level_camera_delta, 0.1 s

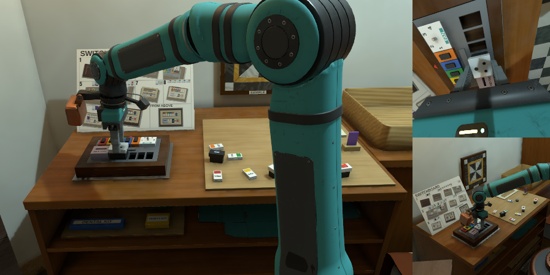R -257 459 860, -4 100 0, 3 0 -100, 44. Camera 1318, 0 46 89, 100 1 0

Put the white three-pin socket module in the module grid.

R500506500499500500490
